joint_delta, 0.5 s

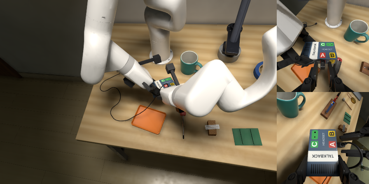R joints -14 10 -12 137 -139 -60 -7, 334 -287 925, -1 60 -80, 76 53 39, 65. L joints 37 34 16 88 32 64 -114, 359 -213 950, -47 -38 -79, -54 84 -8, 24. Camera 714 -129 1615, -43 -27 -86, -29 95 -15

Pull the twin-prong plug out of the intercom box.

R500500500499500499500490 L500500500500500499500476
